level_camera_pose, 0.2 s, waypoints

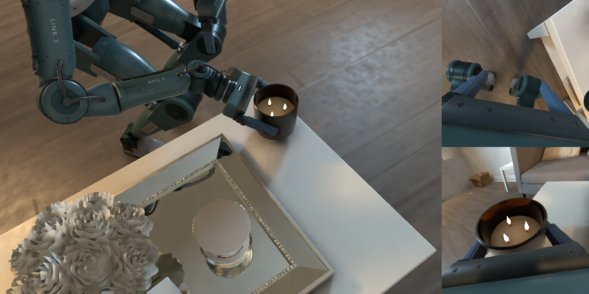R 69 646 534, 88 34 -32, -34 0 -94, 99. L -72 595 778, 0 100 0, -26 0 -96, 110. Camera 1161, -9 82 56, 99 10 0
R517662384588534468466500406099 L482649445500600500474500404110

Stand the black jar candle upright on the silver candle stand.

R517651382588534468466500406089
